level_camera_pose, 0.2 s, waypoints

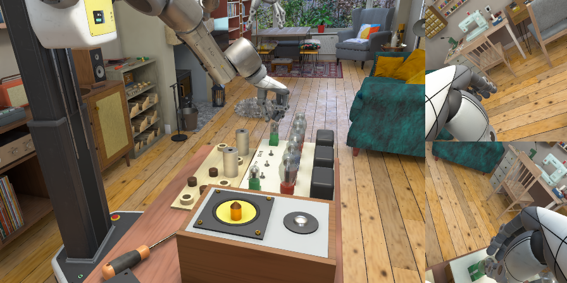R 168 343 949, 0 100 0, 94 0 34, 11, tips 16 37 134, 26 64 135, 7 65 135, -11 43 70. L 190 93 1268, 0 100 0, -100 0 9, 104, tips 9 10 133, 25 -112 135, 7 -113 135, -11 -113 131. Camera 488, -2 40 92, 100 5 0
R542586487500600500594500534011t500500500i500500500m500500500r500500500 L548523567500600500400500509104t500500500i500500500m500500500r500500500

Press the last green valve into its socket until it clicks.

R532585491500600500594500534033t498488500i500512500m500512500r500500502 L547523567500600500400500509104
